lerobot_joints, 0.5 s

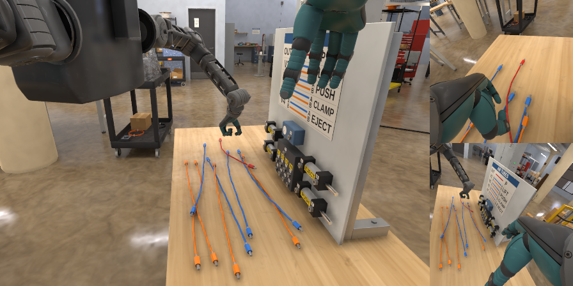R joints 107 62 -94 95 -53 75 148, 512 -243 513, -17 7 -98, 39 92 0, 96, tips 15 -12 123, 21 106 124, 4 106 125, -13 107 122. L joints 2 87 -43 112 -121 78 19, 292 534 121, 33 14 -93, 89 -37 26, 8, tips 18 -31 106, 18 -64 108, 6 -43 74, -10 -40 66. Torso joints 570. Base. Camera 478 -629 575, -22 90 -38, 97 24 0
{"right_j1.pos": 107.1, "right_j2.pos": 62.2, "right_j3.pos": -93.9, "right_j4.pos": 94.6, "right_j5.pos": -52.9, "right_j6.pos": 74.6, "right_j7.pos": 148.1, "right_grip.pos": 100, "right_thumb_x.pos": 15.0, "right_thumb_y.pos": -12.1, "right_thumb_z.pos": 123.1, "right_index_x.pos": 21.1, "right_index_y.pos": 105.7, "right_index_z.pos": 124.2, "right_middle_x.pos": 4.0, "right_middle_y.pos": 106.3, "right_middle_z.pos": 125.3, "right_ring_x.pos": -12.5, "right_ring_y.pos": 106.7, "right_ring_z.pos": 121.6, "left_j1.pos": 1.6, "left_j2.pos": 86.8, "left_j3.pos": -43.1, "left_j4.pos": 112.0, "left_j5.pos": -120.6, "left_j6.pos": 77.7, "left_j7.pos": 18.5, "left_grip.pos": 9, "left_thumb_x.pos": 17.8, "left_thumb_y.pos": -30.5, "left_thumb_z.pos": 105.9, "left_index_x.pos": 17.6, "left_index_y.pos": -64.0, "left_index_z.pos": 107.9, "left_middle_x.pos": 6.4, "left_middle_y.pos": -43.4, "left_middle_z.pos": 74.0, "left_ring_x.pos": -9.8, "left_ring_y.pos": -40.1, "left_ring_z.pos": 66.1, "t1.pos": 569.8, "forward.pos": 0.0, "left.pos": 0.0, "turn_left.pos": 0.0}

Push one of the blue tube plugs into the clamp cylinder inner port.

{"right_j1.pos": 107.1, "right_j2.pos": 62.2, "right_j3.pos": -93.9, "right_j4.pos": 94.6, "right_j5.pos": -52.9, "right_j6.pos": 74.5, "right_j7.pos": 148.1, "right_grip.pos": 100, "right_thumb_x.pos": 14.9, "right_thumb_y.pos": -12.0, "right_thumb_z.pos": 123.1, "right_index_x.pos": 21.1, "right_index_y.pos": 105.6, "right_index_z.pos": 124.3, "right_middle_x.pos": 3.9, "right_middle_y.pos": 106.3, "right_middle_z.pos": 125.3, "right_ring_x.pos": -12.6, "right_ring_y.pos": 106.7, "right_ring_z.pos": 121.6, "left_j1.pos": 8.5, "left_j2.pos": 70.5, "left_j3.pos": -40.8, "left_j4.pos": 96.4, "left_j5.pos": -119.5, "left_j6.pos": 89.6, "left_j7.pos": 26.5, "left_grip.pos": 9, "left_thumb_x.pos": 17.7, "left_thumb_y.pos": -30.4, "left_thumb_z.pos": 105.9, "left_index_x.pos": 18.0, "left_index_y.pos": -64.2, "left_index_z.pos": 107.5, "left_middle_x.pos": 6.4, "left_middle_y.pos": -43.4, "left_middle_z.pos": 74.2, "left_ring_x.pos": -9.8, "left_ring_y.pos": -40.0, "left_ring_z.pos": 66.2, "t1.pos": 569.8, "forward.pos": 0.0, "left.pos": 0.0, "turn_left.pos": 0.0}
